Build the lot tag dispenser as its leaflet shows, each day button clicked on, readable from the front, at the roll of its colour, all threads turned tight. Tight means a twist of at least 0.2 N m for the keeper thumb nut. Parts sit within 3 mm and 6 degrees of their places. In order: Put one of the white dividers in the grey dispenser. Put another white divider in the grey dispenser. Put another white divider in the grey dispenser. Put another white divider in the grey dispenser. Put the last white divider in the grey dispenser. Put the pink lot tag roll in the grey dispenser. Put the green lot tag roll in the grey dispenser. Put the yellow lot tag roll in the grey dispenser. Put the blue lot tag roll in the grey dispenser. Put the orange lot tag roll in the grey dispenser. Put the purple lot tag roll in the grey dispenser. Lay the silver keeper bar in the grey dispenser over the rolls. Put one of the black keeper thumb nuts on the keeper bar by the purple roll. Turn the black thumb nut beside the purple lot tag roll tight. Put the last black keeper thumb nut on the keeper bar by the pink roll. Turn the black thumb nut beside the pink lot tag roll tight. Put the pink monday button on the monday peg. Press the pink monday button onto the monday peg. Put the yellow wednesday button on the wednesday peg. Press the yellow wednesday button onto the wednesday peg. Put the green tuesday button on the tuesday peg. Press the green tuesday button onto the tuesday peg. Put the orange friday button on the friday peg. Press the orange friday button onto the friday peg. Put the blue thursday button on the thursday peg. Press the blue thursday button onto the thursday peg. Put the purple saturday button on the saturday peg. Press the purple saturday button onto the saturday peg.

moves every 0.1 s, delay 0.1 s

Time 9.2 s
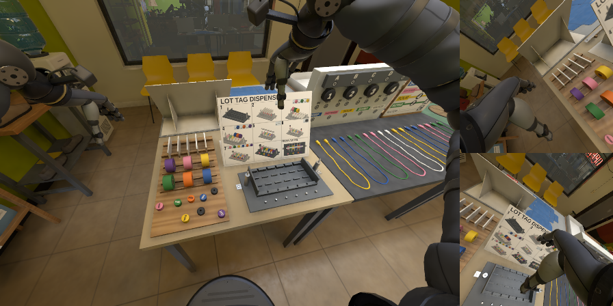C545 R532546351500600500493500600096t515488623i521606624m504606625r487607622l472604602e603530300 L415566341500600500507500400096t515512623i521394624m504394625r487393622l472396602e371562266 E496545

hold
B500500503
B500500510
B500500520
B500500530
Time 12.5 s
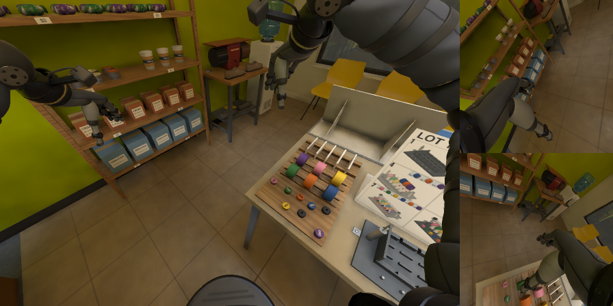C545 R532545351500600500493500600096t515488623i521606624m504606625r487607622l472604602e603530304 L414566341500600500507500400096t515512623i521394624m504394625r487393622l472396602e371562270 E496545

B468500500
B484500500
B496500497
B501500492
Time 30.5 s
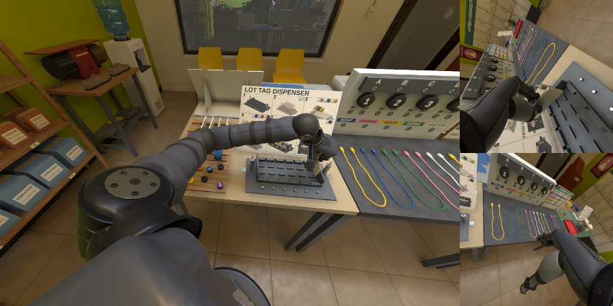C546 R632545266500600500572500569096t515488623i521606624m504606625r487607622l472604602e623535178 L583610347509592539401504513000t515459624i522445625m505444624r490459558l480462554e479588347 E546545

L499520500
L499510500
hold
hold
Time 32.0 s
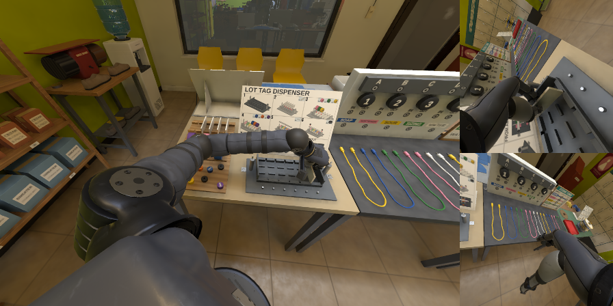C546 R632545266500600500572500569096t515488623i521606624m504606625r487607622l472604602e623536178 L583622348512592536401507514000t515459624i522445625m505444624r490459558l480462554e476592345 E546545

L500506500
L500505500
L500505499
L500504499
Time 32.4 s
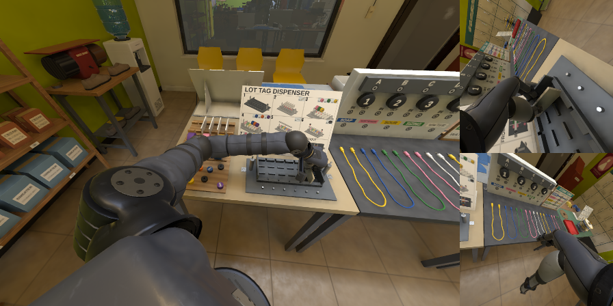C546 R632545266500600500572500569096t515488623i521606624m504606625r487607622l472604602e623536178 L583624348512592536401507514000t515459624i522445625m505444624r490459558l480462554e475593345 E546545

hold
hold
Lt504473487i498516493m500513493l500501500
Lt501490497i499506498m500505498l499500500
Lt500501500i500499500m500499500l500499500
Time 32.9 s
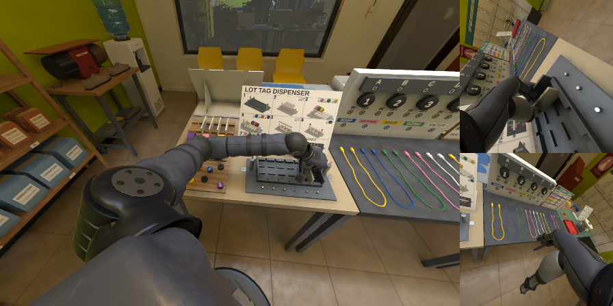C546 R632545266500600500572500569096t515488623i521606624m504606625r487607622l472604602e623536178 L583625348512592536401507514000t515459624i522444625m504444624r490459558l479462554e475594344 E546545

Lt500502500i500498500m501498500l501499500
Lt500503500i500497500m500497500l501500500
Lt500503500i500496500m500496500
Lt501508500i500494500m501493500r500500503l500500502
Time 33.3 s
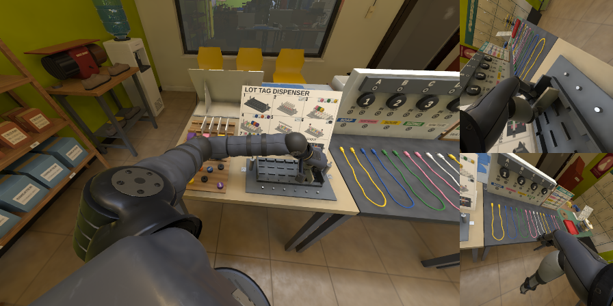C546 R632545266500600500572500569096t515488623i521606624m504606625r487607622l472604602e623536178 L583625348512592536401507514006t514463624i522442625m504442625r490459558l479462554e475594344 E546545

Lt501506500i501496500m501496500r500501504l500500502
Lm502498500l500499504
Lt500502500r500501503
L500498500i501500500l500499503
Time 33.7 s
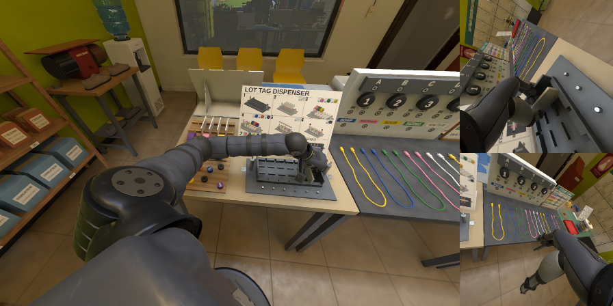C546 R632545266500600500572500569096t515488623i521606624m504606625r487607622l472604602e623536178 L583626348512592536401507514017t515469624i523437625m506437625r491460562l479461557e475594344 E546545

L500486500r500500502l500500502
L498472501m500500501r500500502
L492460503
L483457506r500499501
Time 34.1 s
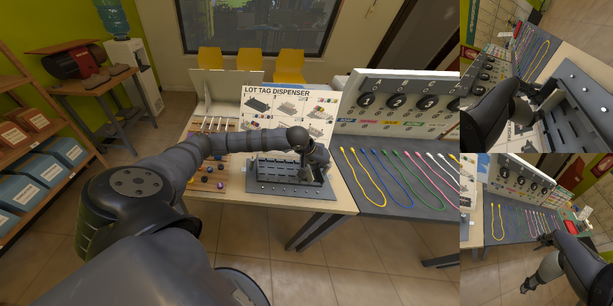C546 R632545266500600500572500569096t515488623i521606624m504606625r487607622l472604602e623536178 L582618348512592536401507514018t515470624i524437625m506437625r491461565l479461559e476591345 E546545

L470466511r499499501
L459479515
L452490518499500501500
L450497519
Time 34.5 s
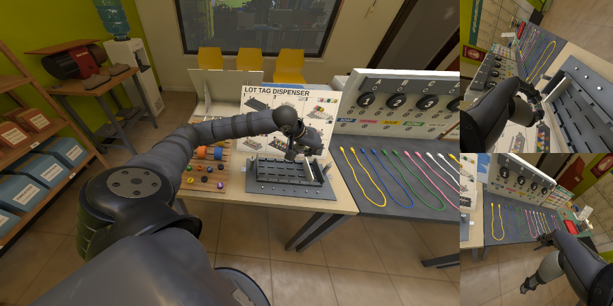C546 R632545266500600500572500569096t515488623i521606624m504606625r487607622l472604602e623536178 L568605353512592537401507514018t515470624i524437625m506437626r490460566l479461560e466584349 E546545

L450500519500499501500
L450501518500499502500
L450500518
L450500519499500501500
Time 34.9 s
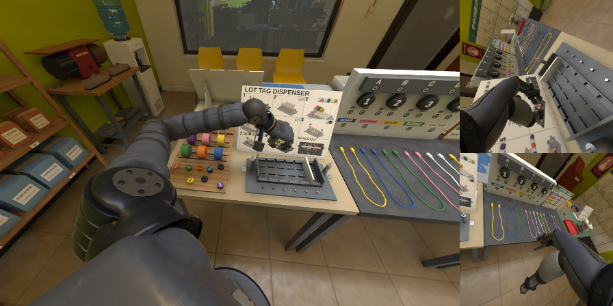C546 R632545266500600500572500569096t515488623i521606624m504606625r487607622l472604602e623536178 L547605361510593536401506513018t515470624i524437625m506437626r490460566l478461560e443578348 E546545

L450500521499500501500
L451500523
L453500525499500501500
L454500526
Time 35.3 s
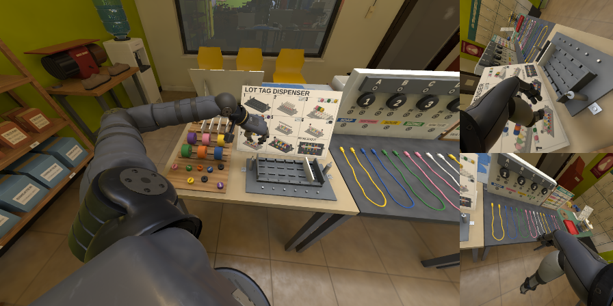C546 R632545266500600500572500569096t515488623i521606624m504606625r487607622l472604602e623536178 L526605370509593536401505513018t515470624i524437625m506437626r490460566l478461560e423566342 E546545

L455500528500499502500
L456500531500499502500
L458500533
L459501534499500501500
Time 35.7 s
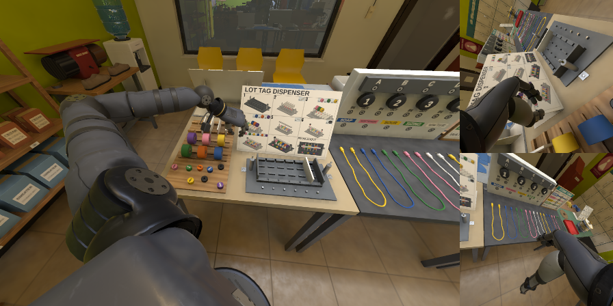C546 R632545266500600500572500569096t515488623i521606624m504606625r487607622l472604602e623536178 L506605383507593535401503512018t515470624i524437625m506437626r490460566l478461560e411553334 E546545

L460500536
L462500538500500501500
L464500540500500501500
L466500541500500502500
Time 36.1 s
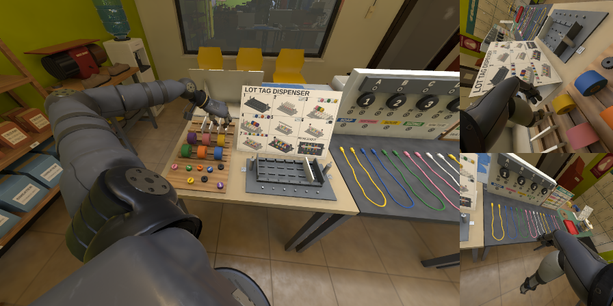C546 R632545266500600500572500569096t515488623i521606624m504606625r487607622l472604602e623536178 L490605399507594535401503512018t515470624i524437625m506437626r490460566l478461560e408549332 E546545

L467500541
L467500541
L466502542500499501500
L468506540
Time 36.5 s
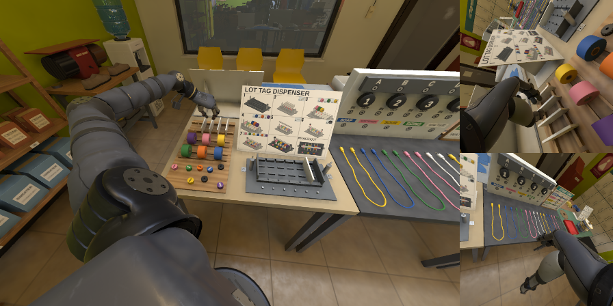C546 R632545266500600500572500569096t515488623i521606624m504606625r487607622l472604602e623536178 L475605417506594534401502512018t515470624i524437625m506437626r490460566l478461560e413555336 E546545

L475520531e524521517
L483533521500500502500e521515513
L491537511e514513507
L497534504
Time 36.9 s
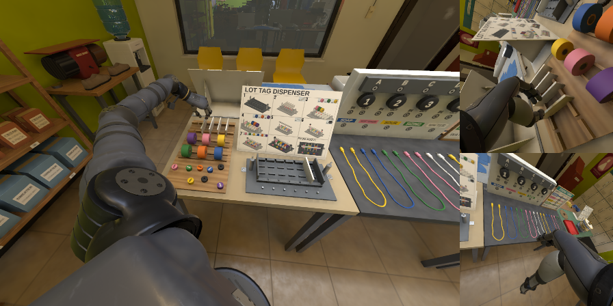C546 R632545266500600500572500569096t515488623i521606624m504606625r487607622l472604602e623536178 L466615428505594534401501512018t515470624i524437625m506437626r490460566l478461560e422564342 E546545

L500526500
L500518500
L500509500
hold
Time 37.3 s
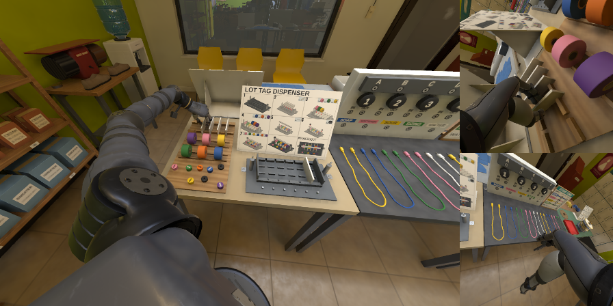C546 R632545266500600500572500569096t515488623i521606624m504606625r487607622l472604602e623536178 L465625429504594534401500512018t515470624i524437625m506437626r490460566l478461560e425568343 E546545

hold
hold
hold
Lt500496501i500505500m500506500
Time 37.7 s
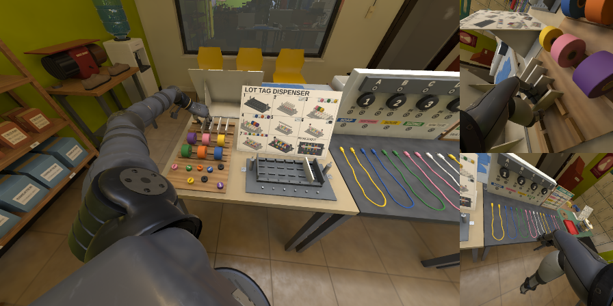C546 R632545266500600500572500569096t515488623i521606624m504606625r487607622l472604602e623536178 L465625429504594534401500512018t515470624i524437625m506437626r490460566l478461560e425569343 E546545

hold
Lt500495500i500505500m500506500
Lt500494500i500506500m500506500
Lt500494500i500505500m500506500
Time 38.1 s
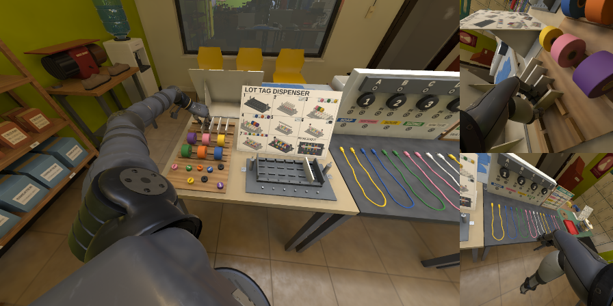C546 R632545266500600500572500569096t515488623i521606624m504606625r487607622l472604602e623536178 L465625429504594534401500512008t515465625i524442626m506443626r490460566l478461560e425569343 E546545

Lt500495500i500506500m500506500
Lt501492497i499504498m500504497
Lt502477490i497510495m499510493r500500498l500499498
Lt505464481i496516492m498516489r500500497l501500497
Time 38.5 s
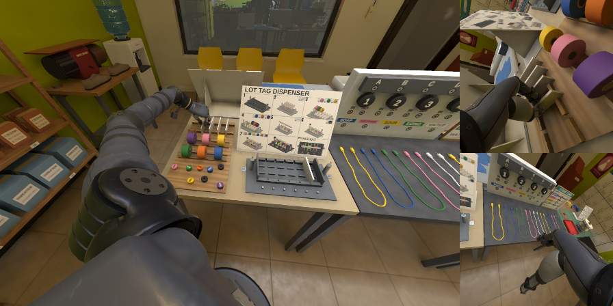C546 R632545266500600500572500569096t515488623i521606624m504606625r487607622l472604602e623536178 L465625429504594534401500512002t515463625i524446626m507446626r490460566l478461560e425569343 E546545

Lt505462479i496518491m498518489l501499497
Li495519491m498519489r500500497l501499497
Lr500500497
Ll500500498
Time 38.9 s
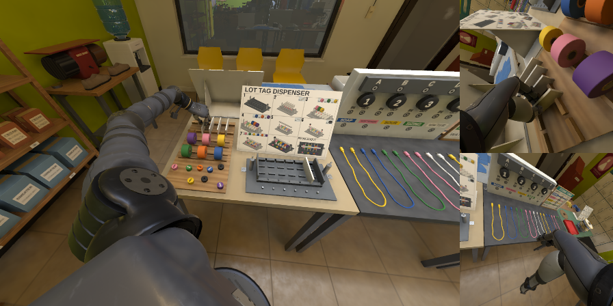C546 R632545266500600500572500569096t515488623i521606624m504606625r487607622l472604602e623536178 L465625429504594534401500512000t515461624i524446625m506446625r490460562l479460556e425569343 E546545

Lr500499497l500500498
hold
Li494518491l502502500
Lr500500499
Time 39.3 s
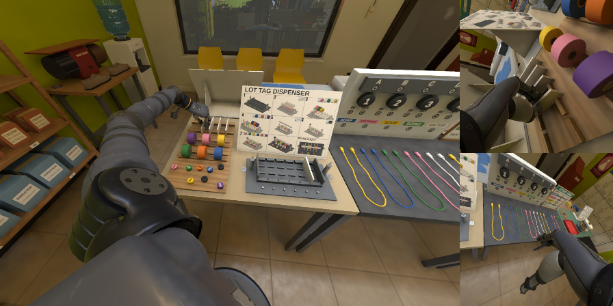C546 R632545266500600500572500569096t515488623i521606624m504606625r487607622l472604602e623536178 L465625429504594534401500512000t515461624i525447625m506446625r490459559l478460554e425569343 E546545

hold
hold
hold
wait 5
L500486500
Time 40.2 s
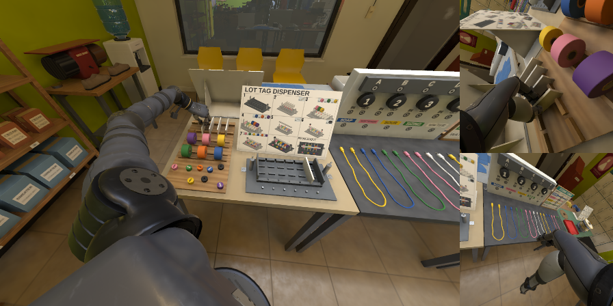C546 R632545266500600500572500569096t515488623i521606624m504606625r487607622l472604602e623536178 L465625429504594534401500512000t514460624i521446625m506446625r490459559l480462554e425569343 E546545

L500471500
L501458498
L503452494
L510454484
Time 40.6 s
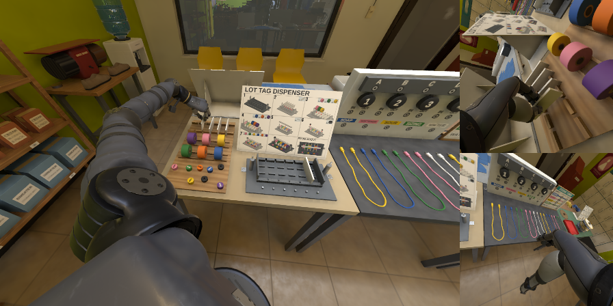C546 R632545266500600500572500569096t515488623i521606624m504606625r487607622l472604602e623536178 L466615429504594534401500512000t514460624i521446625m506446625r490459559l480462554e423565342 E546545

L517463474
L523477464499500499500
L527489458
L529498455
